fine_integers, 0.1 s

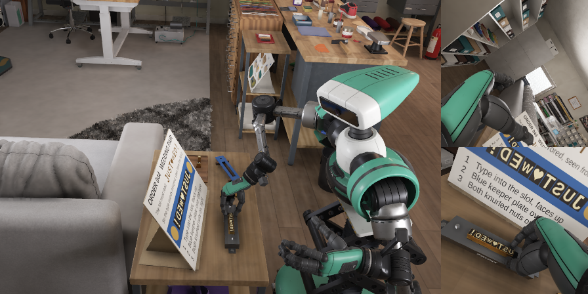R 490 -1 38, 5 21 -98, 100 -6 4, 11, tips 15 28 125, 15 66 126, 6 44 71, -10 41 63, -22 40 57. L 401 446 377, 65 -75 11, -76 -65 1, 96, tips 15 12 123, 21 -106 124, 4 -106 125, -13 -107 122, -28 -104 102. Base. Camera 678 1100 1029, -10 -84 -54, -99 9 6
48973,-147,3837,-21851,-20729,-2665,1141,1498,2843,12475,1486,6556,12594,635,4412,7063,-1025,4103,6310,-2206,4010,5712,40081,44576,37719,16021,-7213,17810,9600,1505,1198,12309,2110,-10564,12424,398,-10618,12530,-1256,-10691,12154,-2812,-10437,10222,0,0,0

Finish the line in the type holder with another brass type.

48992,-141,4150,-21853,-20732,-2674,1172,1507,2797,12475,1475,6615,12586,639,4412,7264,-1025,4104,6511,-2155,4010,5858,40079,44568,37723,16020,-7211,17810,9600,1502,1195,12310,2112,-10562,12425,398,-10616,12531,-1257,-10692,12153,-2813,-10436,10223,1,4,0
